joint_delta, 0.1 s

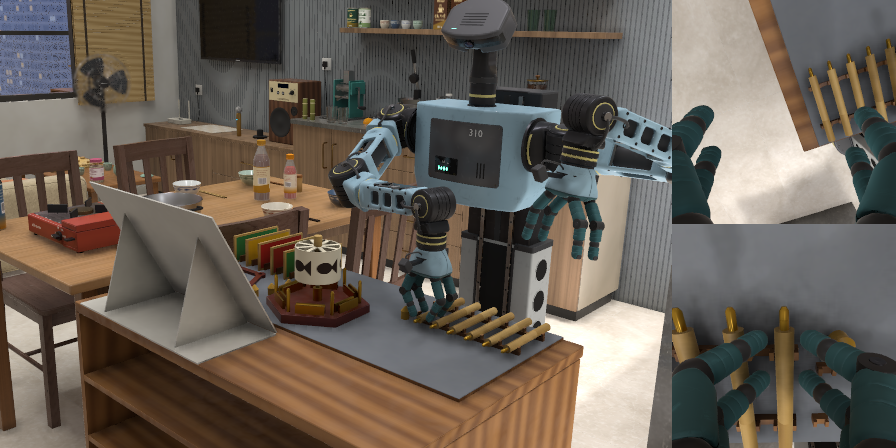R joints 67 -10 -80 71 63 -95 168, 409 129 37, 0 0 -100, -1 -100 0, 24, tips 19 -20 131, 19 20 131, -19 20 131, -19 -20 131. L joints 83 88 -62 112 97 -99 94, 413 400 238, 16 -7 -98, -36 -93 1, 107, tips 19 61 131, 19 -61 131, -19 -61 131, -19 61 131. Torso joints 695. Base. Camera 1582 962 590, -71 -66 -25, -68 73 2

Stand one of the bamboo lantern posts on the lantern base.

R494501496496495507497501t500499500i500501500m500501500r500500500 L500500500500500500500499t500501500i500500500m500500500r500501500 B500500500
